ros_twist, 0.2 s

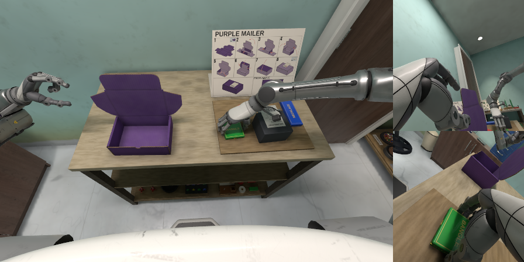R 534 -185 845, 1 1 -100, -9 100 1, 80, tips 11 3 134, 25 98 135, 6 100 135, -11 99 131. L 564 414 1062, -12 -93 -34, -32 36 -88, 34, tips 13 -16 134, 16 -85 136, 6 -47 81, -11 -43 72. Base. Head -3 56. Camera 126 -2 1471, 55 -3 -83, -5 -100 0

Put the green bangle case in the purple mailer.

right_twist: {linear: {x: 0.002, y: 0.004, z: 0.011}, angular: {x: 0.00, y: 0.00, z: 0.00}}
right_gripper: {position: 0.065}
right_thumb: {thumb_x: 0.000, thumb_y: 0.000, thumb_z: 0.000}
right_index: {index_x: 0.000, index_y: 0.000, index_z: 0.000}
right_middle: {middle_x: 0.000, middle_y: 0.000, middle_z: 0.000}
right_ring: {ring_x: 0.000, ring_y: 0.000, ring_z: 0.000}
left_twist: {linear: {x: 0.000, y: 0.000, z: 0.000}, angular: {x: 0.00, y: 0.00, z: 0.00}}
left_gripper: {position: 0.034}
left_thumb: {thumb_x: 0.000, thumb_y: 0.000, thumb_z: 0.000}
left_index: {index_x: 0.000, index_y: 0.000, index_z: 0.000}
left_middle: {middle_x: 0.000, middle_y: 0.000, middle_z: 0.000}
left_ring: {ring_x: 0.000, ring_y: 0.000, ring_z: 0.000}
cmd_vel: {linear: {x: 0.000, y: 0.000}, angular: {z: 0.00}}
head: {pan: 0.00, tilt: 0.00}
